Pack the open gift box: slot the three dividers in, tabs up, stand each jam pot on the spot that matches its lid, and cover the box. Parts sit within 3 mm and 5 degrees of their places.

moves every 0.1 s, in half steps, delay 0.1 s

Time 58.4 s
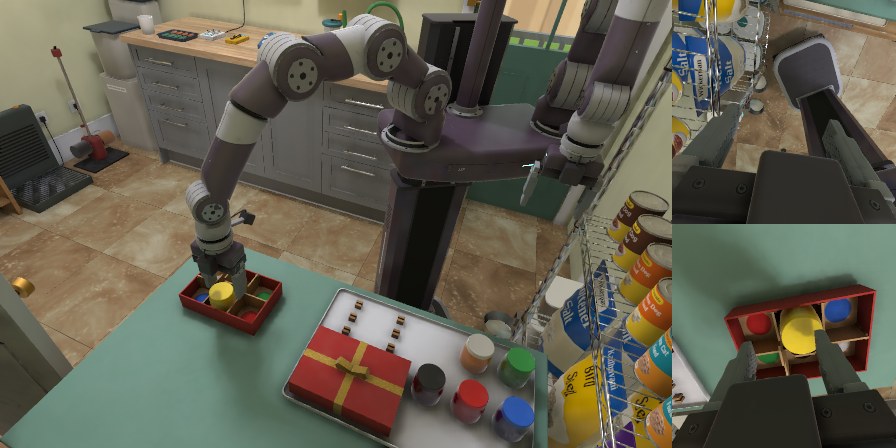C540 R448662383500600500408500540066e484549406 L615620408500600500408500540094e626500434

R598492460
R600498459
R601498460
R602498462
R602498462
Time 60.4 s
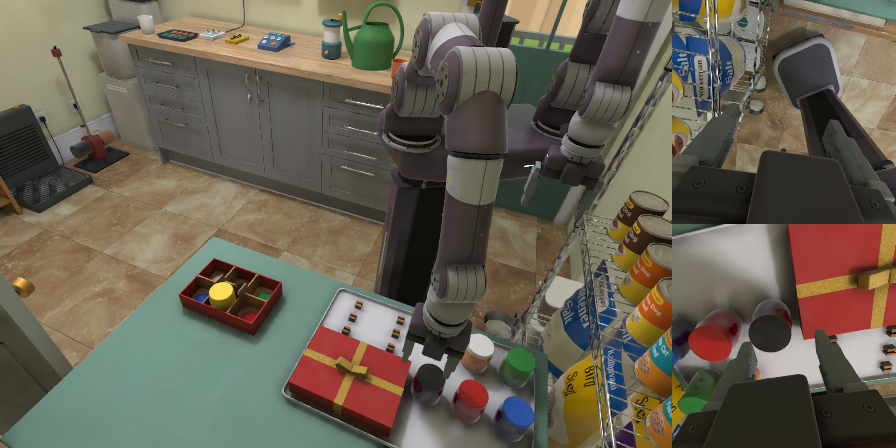C540 R547664341499600500409499540066e546546375 L615620407500600500408500540094e626500435

R509510498
hold
hold
hold
R504514499
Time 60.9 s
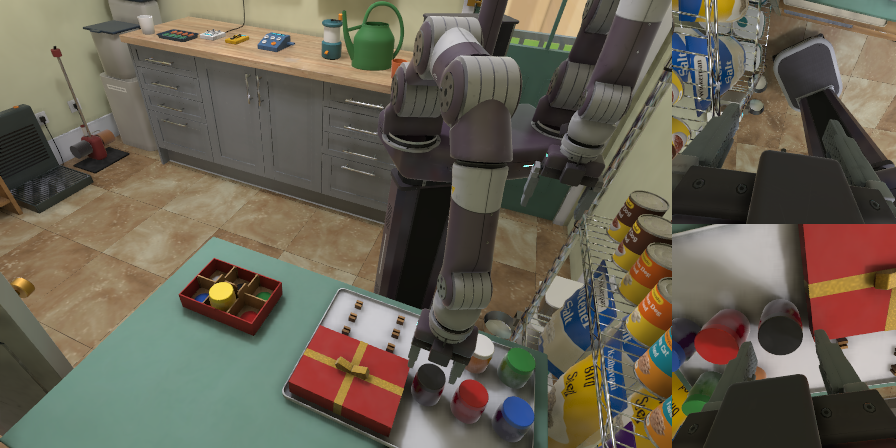C540 R548665340500600500409500540066e547548375 L615620407500600500408500540094e626500435

R506528498
R504530499
R501524502
R501512502
R501502502
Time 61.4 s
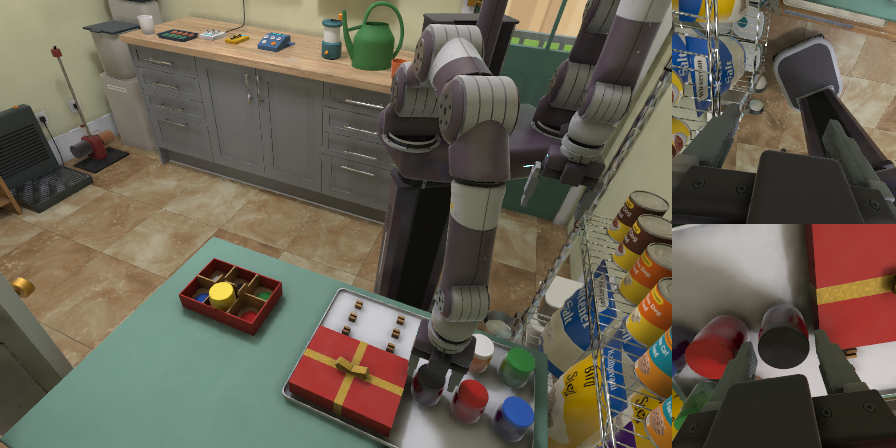C540 R549672339500600500409500540066e547554373 L615620407500600500408500540094e626500435

hold
hold
R500498503500500500460
R500498503500500500460
R501498502500500500460
R501498502500500500490
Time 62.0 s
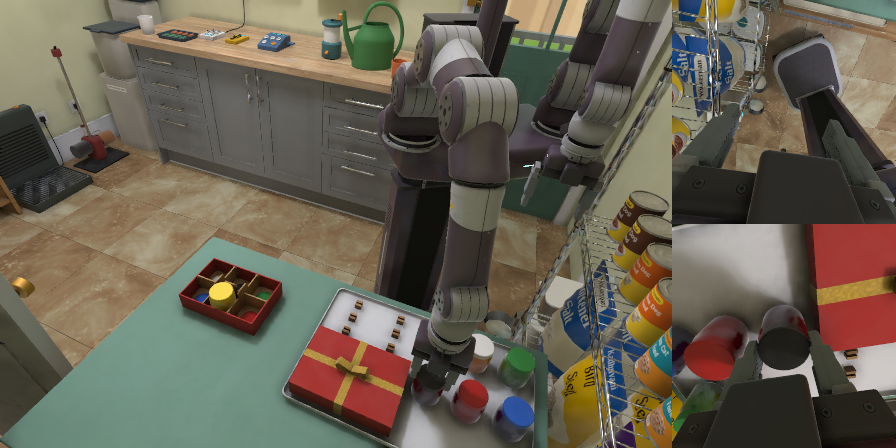C540 R549672340500600500409500540052e547554373 L615620407500600500408500540094e626500435

R501496502500500500490
R501484502500500500490
R501468502
R501448502
R498430504
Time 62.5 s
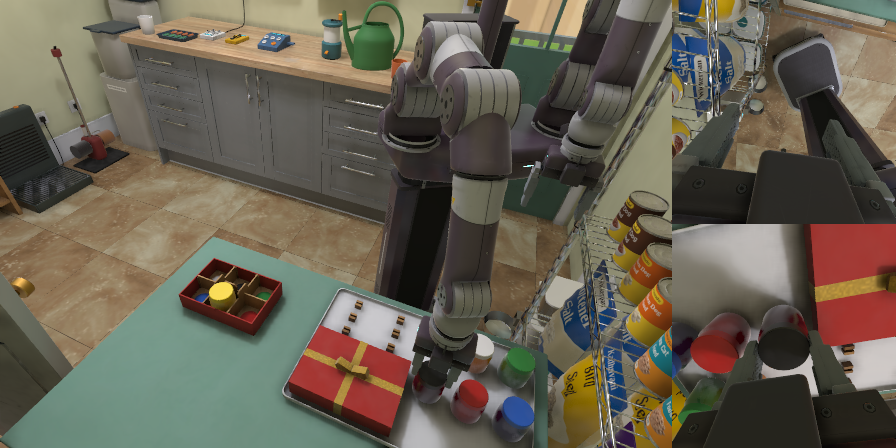C540 R549666340500600500409500540053e547549374 L615620407500600500408500540094e626500435

R486418511
R466418521
R440444536
R419476552
R407494559
